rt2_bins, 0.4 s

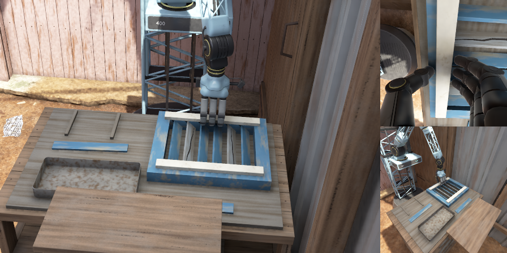R 586 163 815, 0 0 -100, 100 -2 0, 40, tips 0 -33 176, 30 31 178, 0 31 178, -30 31 178. Camera 2098 98 1866, -81 -1 -59, -4 100 4

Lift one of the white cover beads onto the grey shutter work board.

0 128 128 129 128 128 128 220 128 131 128 128 125 128 128 124 128 128 123 128
